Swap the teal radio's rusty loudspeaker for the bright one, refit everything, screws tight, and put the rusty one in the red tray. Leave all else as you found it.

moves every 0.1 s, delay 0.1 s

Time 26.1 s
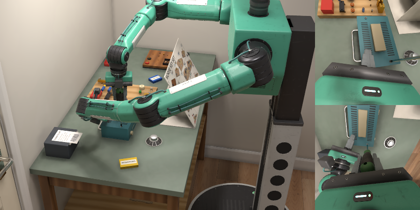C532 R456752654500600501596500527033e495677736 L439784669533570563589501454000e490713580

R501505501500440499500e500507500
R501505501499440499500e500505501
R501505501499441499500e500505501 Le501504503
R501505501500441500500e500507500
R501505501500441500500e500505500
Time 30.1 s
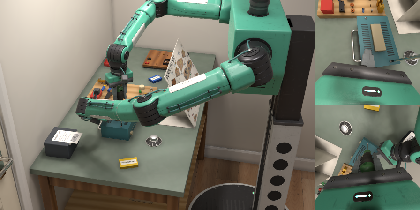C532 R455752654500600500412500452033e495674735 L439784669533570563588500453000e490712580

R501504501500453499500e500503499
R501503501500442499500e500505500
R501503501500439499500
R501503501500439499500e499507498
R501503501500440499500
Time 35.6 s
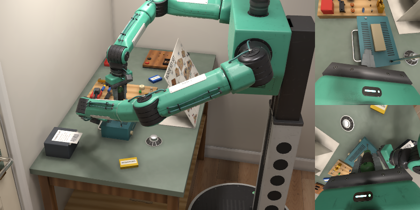C532 R455752655499600500441500419033e495673735 L439784669533570563589501453000e490713580

R501503501500439499500e499506498
R501503501500439499500
R501503500500438499500e499506497
R501503500500440499500
R501503500500438499500e500506500
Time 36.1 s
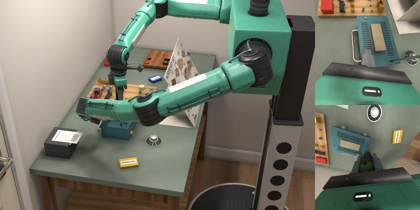C532 R455752654500600500546500411033e495675735 L439784669533570563589501453000e490713580

R501503501500439499500
R501503501500439499500e500506500
R501503501500440499500
R501503501500439499500e500506500
R502503501500439499500
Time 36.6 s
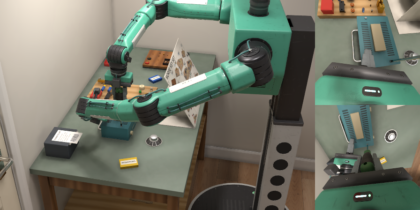C532 R455752654500600500600500501033e495676736 L439784669533570563589501453000e490713580

R502503501500438500500e500502499
R501503501500439499500
R501503501500438499500
R501503501500440499500e499505499
R501503501500439499500
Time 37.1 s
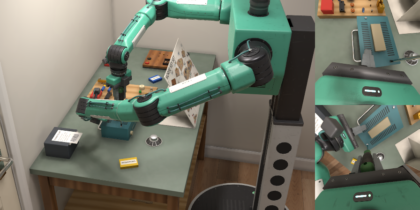C532 R455752654499600500543500591033e495677736 L439784669533570563589501453000e490713580

R501503501500439499500e500503500
R501503501500439499500
R501503501500444499500
R501503501500464499500
hold
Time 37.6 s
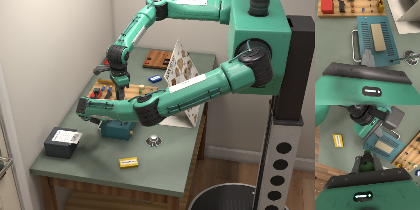C532 R455752655500600500444500583033e495678737 L439784669533570563589501453000e490713580

R501503501500497500500
hold
hold
R501499501500502499500e499497498
R501495501500509499500
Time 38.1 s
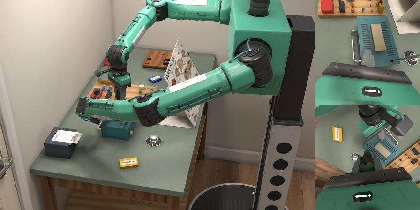C532 R455752655499600500439500580033e495678737 L439784669533570563589501453000e490713580

R501494500500528500500
R501496500500547500500e500499499
R500498501500557500500e500497498
R500499501500559500500
R500500500500559501500
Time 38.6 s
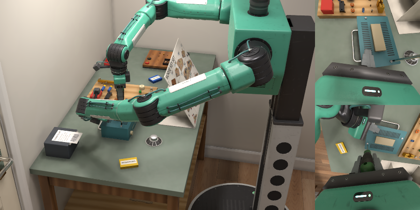C532 R455751655500600500507500600033e495676736 L439784669533570563589501453000e490713580

R501500500500559501500e500499499
R501500501500560500500
R500499501499560500500e500497498 Le500503506
R500500501499559500500
R500499501500559500500e500496498
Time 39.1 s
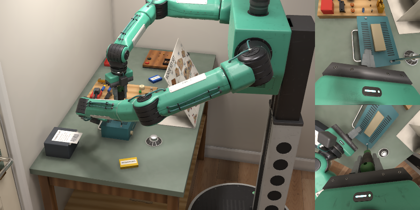C532 R455751654500600500592500539033e495675736 L439784669533570563589501453000e490712580

R500500501500559500500
R500499500500559500500
R500499501500559500500e500497498
R500499501500559500500
R500499501500559501500
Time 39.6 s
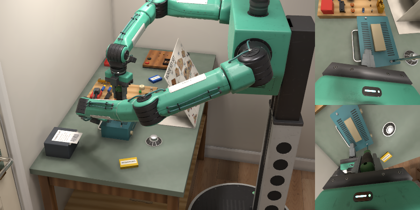C532 R455751654500600500577500436033e495673735 L439784669533570563589501453000e490712580

R501500501500559500500e500499499
R501500501499559500500
R500499501499560501500e500496499
R500500501500560501500
R500499501500559500500e500495497
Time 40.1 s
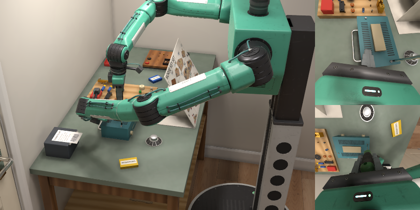C532 R455751655500600500478500403033e495671735 L439784669533570563589501453000e490712580

R501500501499559500500
R501500501499555500500e500495498
R501504501500535500500
R500506501500509500500
R500506501500477500500
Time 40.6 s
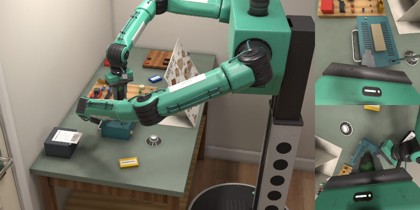C532 R456751655500600500412500453033e495669734 L439784669533570563589501454000e490712580

R500506501500453500500
R500506501500442500500e499509499
R500506501500439500500e500507501
R500506501500439500500e500508501
R500506501500438500500e500508501
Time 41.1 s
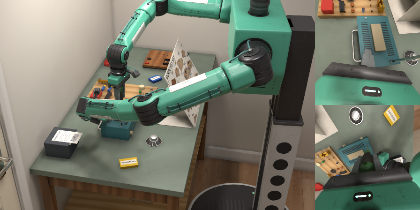C532 R456751654500600500481500402033e495672735 L439784669533570563589501454000e490712580

R500506501500438500500e500508501
R500506501500438500500e500508501
R500506501499439500500e500509502
R500506500499439500500e500508501
R501506500499439500500e500507501
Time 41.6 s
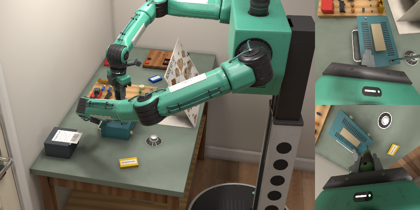C532 R455751655500600501579500439033e495674735 L439784669533570563589501454000e490712580

R501506500499438500500e500509502
R501506500499439500500e500508502
R501506500499439499500e500508501
R501506500499438499500e500507501
R501506500499439499500e500507501
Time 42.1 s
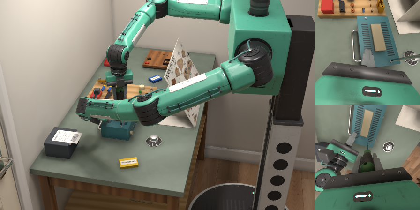C532 R455751655500600501590500544033e495675735 L439784669533570563589501454000e490712580

R501506500499438499500e500510502
R501506500499438499500e500509501
R502506500499438499500e499509501
R502506500499438499500e500508501
R501506500499438498500e500507501
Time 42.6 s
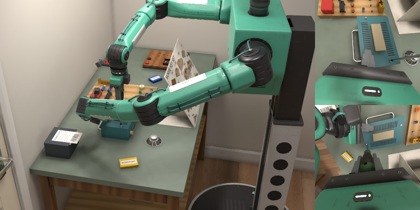C532 R455751655499600501500499600033e495676736 L439784669533570563589501454000e490712580

R501506500499443498500e500507500
R502506500499464499500
R502506500499485499500
hold
hold
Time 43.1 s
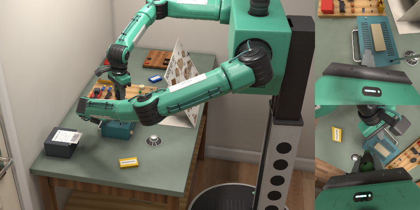C532 R455751655499600501439498579033e495676736 L439784669533570563589501454000e490712580

R502500500499502499500
R503495500499509499500
R502494501499528499500
R501496501499547500500e500498500
R500499500500557500500e500498498
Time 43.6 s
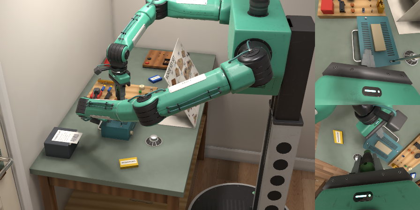C532 R456750655500600500465500594033e496676737 L439784669533570563589501454000e490712580

R500499500500558500500e499496495
R501499500500560500500
R500499500500560500500
R500499501500559500500e500499499
R500500501500559500500
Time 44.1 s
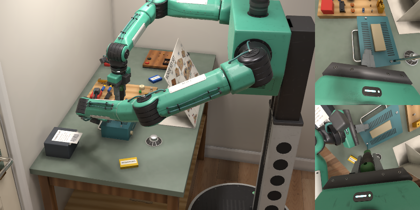C532 R456750654500600500566500575033e495675736 L439784669533570563589501454000e490712580

R500500501500560501500e500495498
R500501500500559501500
R500499500500558500500
R500499501499558500500e500498499
R500499502499559500500
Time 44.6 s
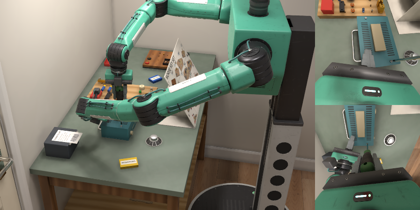C532 R456750654500600500597500475033e495673736 L439784669533570563589501454000e490712580

R500499502500560500500e500496498
R500500501500560500500
R500500501500559500500e500497498
R500500501499559500500
R500499501500559501500e500495497
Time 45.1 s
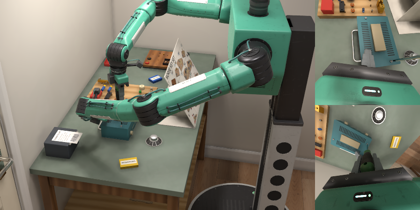C532 R455750655500600500522500402033e495671735 L439784669533570563589501454000e490712580

R501499501500560500500
R501499501500559500500e500495497
R501500501499560500500
R500499501499556501500e500493497
R500499501500535501500
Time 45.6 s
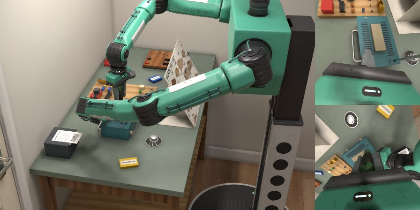C532 R455750655500600500423500436033e496667734 L439784669533570563589501454000e490712580

R500499501500513500500
hold
hold
hold
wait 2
R500500501
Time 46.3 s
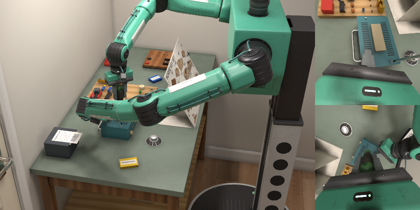C532 R455750655500600500412500453033e496666734 L439784669533570563589501454000e490712580

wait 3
R500503501
R499506501
R500507501
R500506501500496500500
R500504501500476500500
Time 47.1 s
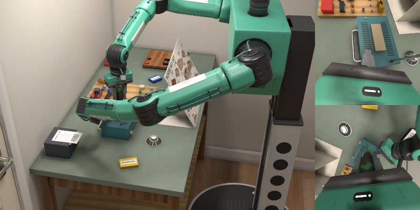C532 R455752655500600500413500451033e495668734 L439784669533570563589501454000e490712580

R500504501500454500500e499509500
R500505501500442500500e499510500
R500505500500440500500e499509499
R500505500500439500500e499510499
R500505501500440500500e499508499
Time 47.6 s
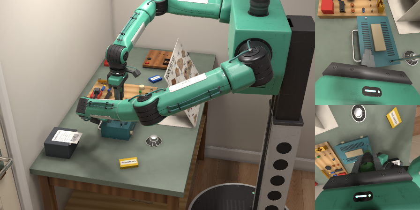C532 R455752655500600500493500400033e495671734 L439784669533570563589501454000e490712580

R500505501500440500500e500507501
R501505501500440500500e499508499
R501505501500439500500e499509499
R501505501500439500500e499508499
R501505501500440500500e499508499
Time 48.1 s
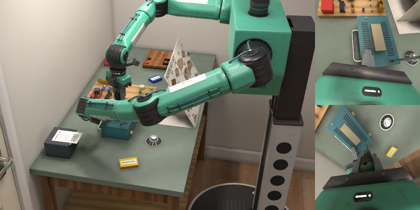C532 R455752654500600500586500449033e495673735 L439784669533570563589501454000e490712580

R501505501500440500500e500507501
R501505501500439500500e500508501
R501505501500439500500e500508501
R501505501500438500500e500507501
R501505502500439500500e500505501
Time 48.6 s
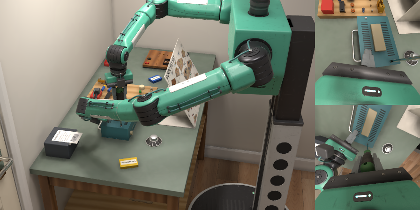C532 R455752654500600501584500554033e495675735 L439784669533570563589501454000e490712580

R501505502500439500500e500505501
R500505502500439500500e500507501
R500505502500439500500e500509502
R500505502500439500500e500508501
R500505502500439500500e500504500
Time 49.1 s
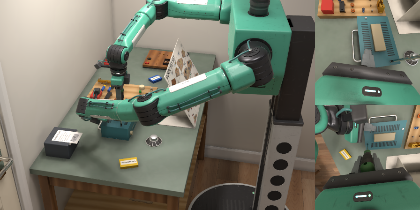C532 R455752655500600500489500599033e495676736 L439784669533570563589501454000e490712580

R500505502500443500500e500505501
R500505502500464500500e500505500
R500505501500486500500
hold
hold
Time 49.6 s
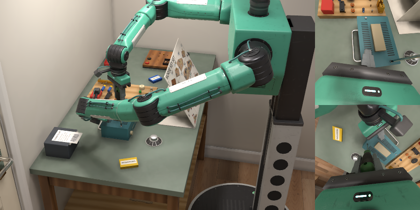C532 R455752655500600500439500579033e495677736 L439784669533570563589501454000e490712580

R501500501500503500500
R501496501500509500500
R501495501500528500500
R501496501499548500500e500497500
R501498501499557501500e499497498
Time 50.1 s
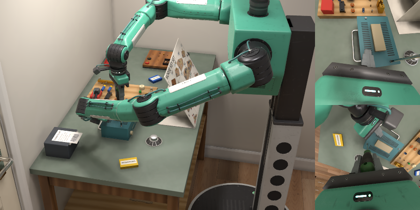C532 R455751655500600500475500597033e495676737 L439784669533570564589501454000e490712580

R500499500500559500500
R500500500500558500500e499499496 Le500503506
R500500500500560500500
R500499500500560500500e500495497
R500500501500559500500
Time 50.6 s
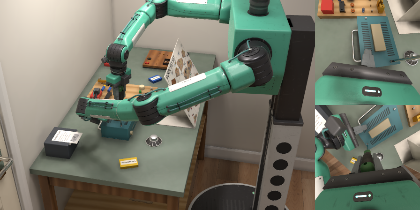C532 R455751654500600500574500567033e495674736 L439784669533570563589501454000e490712580

R500499501500560501500
R500499501500560500500e500499499
R500499501500559500500
R500499501500559500500e500497498
R501500501500559500500
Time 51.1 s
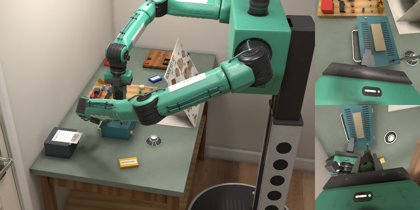C532 R455751655500600500593500464033e495672735 L439784669533570563589501454000e490712580

R500500501500560501500e500497498
R500500501499559501500e499495496
R500499501499559500500
R500499501499560500500e500496498
R500499501500559500500
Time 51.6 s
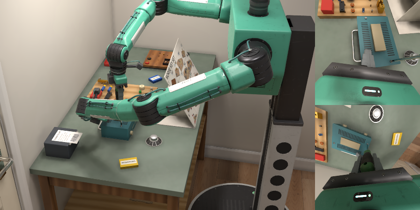C532 R455751655500600500510500400033e495669735 L439784669533570563589501454000e490712580

R500499501500559500500e500494496
R501500501500559500500
R501499501500559501500
R501500501500556501500e500496497
R500504501500535500500
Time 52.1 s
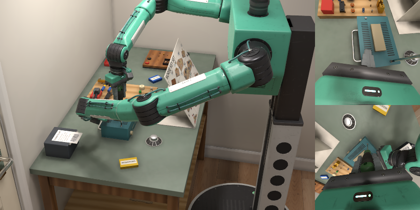C532 R455751655500600501418500443033e496666734 L439784669533570563589501454000e489712580

R500507500499509500500
R500506500500477500500
R501505501500453500500e499508500
R500504501500441500500e499510501
R500504501500439499500e499510500
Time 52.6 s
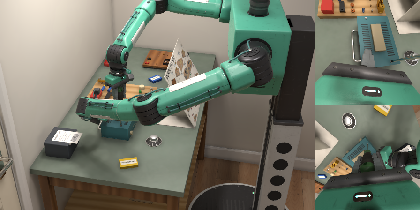C532 R455752655500600500451500413033e495668734 L439784669533570563589501454000e489712580

R500504501500440499500e499510500
R501504501500439500500e499508500
R501504501500439500500e500508502
R501504501500438500500e499510500
R501504501500438500500e499509500
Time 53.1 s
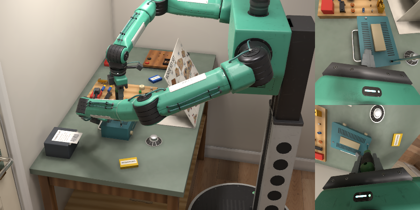C532 R455752655500600500556500417033e495671735 L439784669533570564589501454000e490712580

R501504500500439500500e499508499
R501504501500438500500e499508499
R501504501500439500500e499508499
R501504501500438500500e500509502
R501504501500439500500e500507501
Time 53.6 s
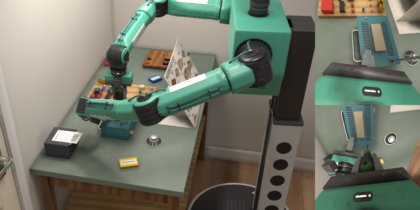C532 R455752654500600500599500513033e495673735 L439784669533570563589501454000e489712580

R500504501500439499500e500506500
R500504501500438499500e500508501
R501504501500438500500e500509502
R501504502500438500500e500507501
R501504502500440500500e500506501
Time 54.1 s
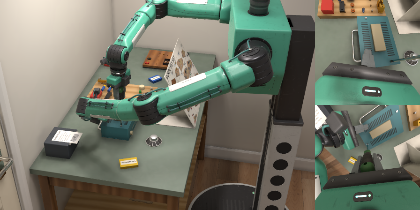C532 R455752654500600500533500595033e495675736 L439784669533570563589501454000e490712580

R500504502500439500500e500506501
R500504502500439499500e500506500
R500504502500443499500e500505500
R501504501500464500500
R501504501500486500500
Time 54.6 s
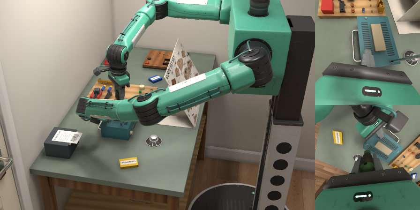C532 R455752655500600500441500581033e495676736 L439784669533570564589501454000e489712580

hold
hold
R500499501500503500500
R500495501500509500500
R500495501500526500500
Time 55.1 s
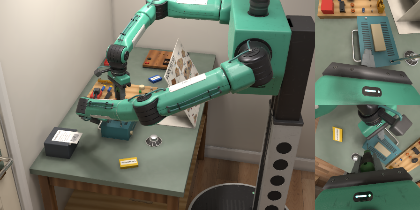C532 R455751655500600500444500583033e495676736 L439784669533570564589501454000e489712580

R501497500500544500500e500496498
R501499500500553500500
R500499500500554500500
R500499501500556501500e500499499
R500499501500555501500
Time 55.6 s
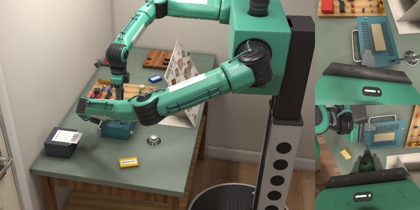C532 R455750655500600500532500595033e495674736 L439784669533570564589501454000e489712580

R500499501500555500500e500496498
R500500501500554500500
R500499500500555500500e500498498
R501500500500555500500
R500499501500556501500e500497498
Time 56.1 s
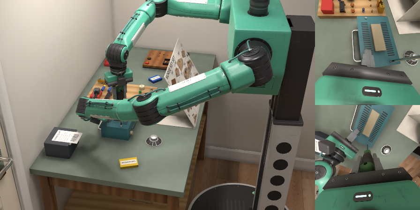C532 R455750654500600501598500522033e495673735 L439784669533570564589501454000e490712580

R501500501500555501500
R501499501499555500500e500497499
R500499501499555500500
R500499501500555500500e500495497
R500501501500551500500
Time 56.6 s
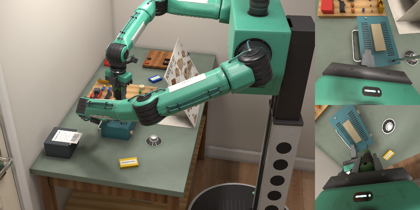C532 R455750655500600500570500429033e495670735 L439784669533570563589501454000e489712580

R500504501500533500500
R501508501500508500500
R501506500500479500500e500504499
R501504501500456500500e499505498
R501504501500446500500e499509500
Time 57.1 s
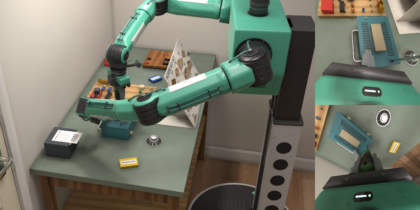C532 R455752655500600500572501431033e495671735 L439784669533570563589501454000e489712580

R500504501500444499500e499509499
R500504501500443499500e499507498
R501504501500442500500e499508499
R502504501500442500500e499508499
R501504501500443500500e499508499
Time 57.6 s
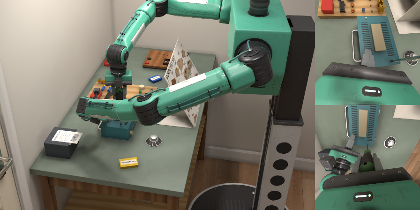C532 R455752654500600500596500526033e495673735 L439784669533570564589501454000e489712580

R501504501500443500500e499508499
R501504501500442500500e500507501
R501504501500443500500e500507501
R500504501500443499500e500507500
R500504501500443499500e500507500
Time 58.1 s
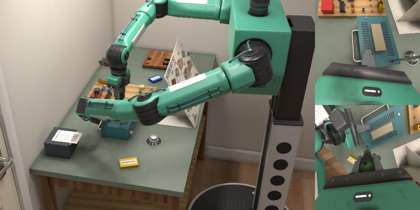C532 R455752655500600500526500596033e495675736 L439784669533570563589501454000e489712580

R501504501500443500500e500507501
R501504501500443500500e500505500
R500504501500446500500e500505500
R500504501500467500500
R500504501500487500500
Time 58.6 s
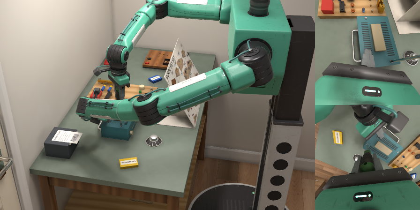C532 R455752655500600500441500581033e495676736 L439784669533570564589501454000e490712580

hold
hold
R501494501
R501485502500500500500
R500480503500504500500
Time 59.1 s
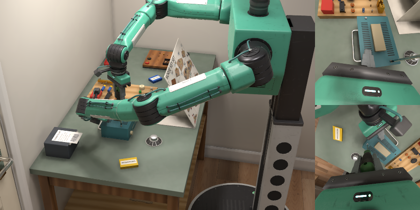C532 R455749655500600500439500579033e495674737 L439784669533570564589501454000e490712580

R500482506500510500500
R500487509500525500500e502492507
R500493511500541500500e502492507
R499497514500552500500e502495508
R498498516500556501500e503496511
